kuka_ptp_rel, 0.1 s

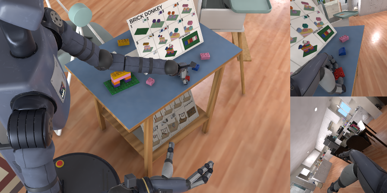R joints -4 24 31 131 65 -48 73, 494 -319 1153, 60 80 7, 80 -60 -5, 96, tips 15 -12 123, 21 106 124, 4 106 125, -13 107 122, -28 104 102. L joints 30 15 -19 56 -17 -62 102, 660 361 716, 37 -9 -93, -25 -97 0, 19, tips 17 -20 106, 18 -64 108, 6 -43 74, -10 -40 66, -22 -39 60. Torso joints 718. Base. Camera 330 -738 1936, 6 63 -77, 99 -11 -1

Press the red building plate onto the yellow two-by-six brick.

L: GRIP(16.8)
L: SET_thumb({thumb_x 0.1, thumb_y -2.9, thumb_z -0.5})
L: SET_index({index_x -0.9, index_y -1.9, index_z -0.9})
